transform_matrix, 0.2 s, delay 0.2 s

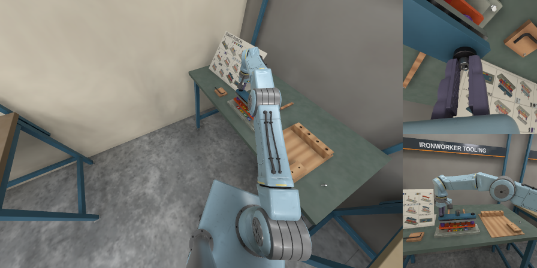R 759 233 149, 9 3 -100, -16 99 1, 12. Camera 5 210 699, 51 20 -84, 36 -93 0
matrix: -0.982 -0.162 0.094 0.759 -0.160 0.987 0.029 0.233 -0.098 0.013 -0.995 0.149; gripper: 0.012

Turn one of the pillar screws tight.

matrix: -0.789 0.605 0.109 0.763 0.611 0.791 0.037 0.232 -0.064 0.096 -0.993 0.149; gripper: 0.000
